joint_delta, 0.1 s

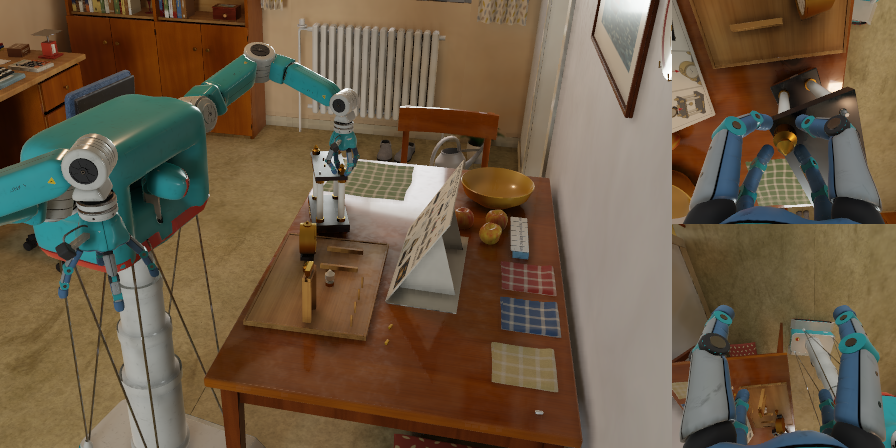R joints 87 101 -59 100 112 -110 -115, 360 -482 1209, -1 0 -100, -76 65 1, 126, tips 0 -73 123, 72 0 123, 0 72 123, -72 0 123. L joints 14 104 -30 98 -77 72 -125, 338 592 966, -1 0 -100, -64 -77 0, 38, tips 0 26 123, 25 0 123, 0 -26 123, -25 0 123. Torso joints 477. Base. Camera 1064 -1227 1847, -33 81 -48, 92 39 2

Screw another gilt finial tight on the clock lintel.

L506501495498506503787501t500500500i499500500m500500500r501500500 B500500500
